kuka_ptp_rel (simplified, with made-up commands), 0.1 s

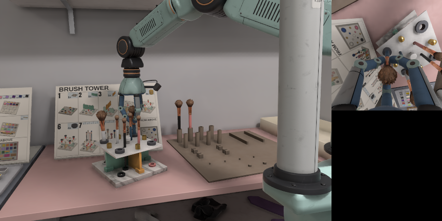R joints -37 55 57 -3 64 -98, 528 398 159, 0 1 -100, -72 69 1, 10, tips 0 -13 146, 13 7 146, -10 6 146. Torso joints 313. Base. Camera -365 461 369, 96 -20 -20, -21 -98 -2

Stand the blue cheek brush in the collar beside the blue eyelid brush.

GRIP(0.0)
SET_thumb({thumb_x 0.0, thumb_y -3.0, thumb_z 2.2})
SET_index({index_x 3.1, index_y 1.4, index_z 2.2})
SET_middle({middle_x -3.1, middle_y 1.9, middle_z 1.5})
